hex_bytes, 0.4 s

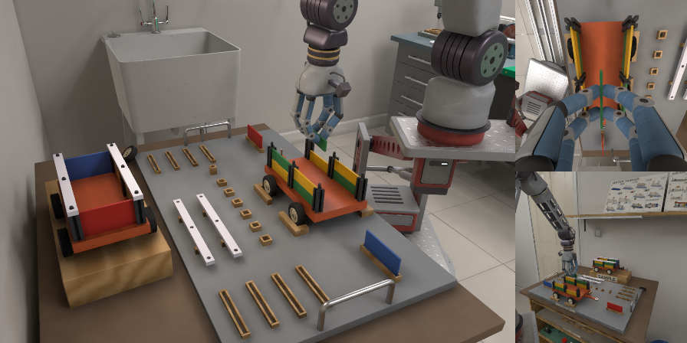R 121 364 824, -2 100 6, -91 1 -42, 0, tips 18 -6 146, 18 7 146, -18 7 146, -18 -7 146. Base. Camera 546, 0 48 87, 100 -1 0

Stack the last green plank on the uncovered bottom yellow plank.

68363B9388037E67FDFFF800800800800800800800800800800800800800800800
